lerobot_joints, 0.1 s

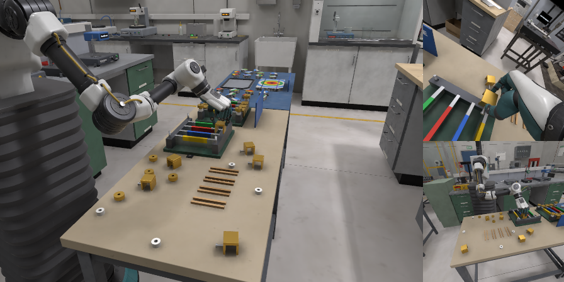R joints 3 41 99 7 -84 82, 427 -528 969, 15 5 -99, 28 -96 -1, 18, tips 15 23 124, 15 68 126, 6 45 63, -10 43 56, -22 42 50. Torso joints 459. Base. Camera -467 -1042 1381, 77 48 -43, 52 -85 -1
{"j1.pos": 2.6, "j2.pos": 40.7, "j3.pos": 98.6, "j4.pos": 6.6, "j5.pos": -83.9, "j6.pos": 81.9, "grip.pos": 19, "thumb_x.pos": 15.2, "thumb_y.pos": 22.9, "thumb_z.pos": 124.3, "index_x.pos": 15.2, "index_y.pos": 67.6, "index_z.pos": 125.5, "middle_x.pos": 6.4, "middle_y.pos": 44.7, "middle_z.pos": 62.8, "ring_x.pos": -9.9, "ring_y.pos": 43.0, "ring_z.pos": 55.8, "little_x.pos": -21.8, "little_y.pos": 41.6, "little_z.pos": 50.5, "t1.pos": 459.0, "forward.pos": 0.0, "left.pos": 0.0, "turn_left.pos": 0.0}

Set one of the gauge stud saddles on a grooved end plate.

{"j1.pos": 2.6, "j2.pos": 38.4, "j3.pos": 97.3, "j4.pos": 4.3, "j5.pos": -82.9, "j6.pos": 82.4, "grip.pos": 3, "thumb_x.pos": 16.2, "thumb_y.pos": 37.6, "thumb_z.pos": 120.4, "index_x.pos": 17.2, "index_y.pos": 52.8, "index_z.pos": 121.6, "middle_x.pos": 6.4, "middle_y.pos": 44.7, "middle_z.pos": 62.7, "ring_x.pos": -10.0, "ring_y.pos": 43.2, "ring_z.pos": 55.7, "little_x.pos": -21.3, "little_y.pos": 41.2, "little_z.pos": 50.8, "t1.pos": 459.0, "forward.pos": 0.1, "left.pos": 0.0, "turn_left.pos": 0.0}
